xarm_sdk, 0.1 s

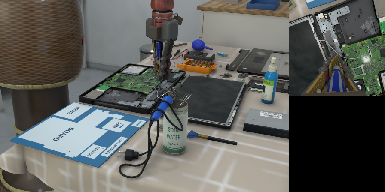R 495 -349 73, 0 1 -100, -76 65 1, 11. Base. Camera 416 -1443 457, 2 92 -39, 100 -2 1
arm.set_servo_cartesian([495.4, -349.0, 72.8, 179.7, 0.2, -130.5])
arm.set_gripper_position(68)
base.move(0.0, 0.0, 0.0)

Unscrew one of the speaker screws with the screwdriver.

arm.set_servo_cartesian([495.1, -347.9, 73.0, 179.9, 0.0, -160.1])
arm.set_gripper_position(9)
base.move(0.0, -0.1, 0.0)
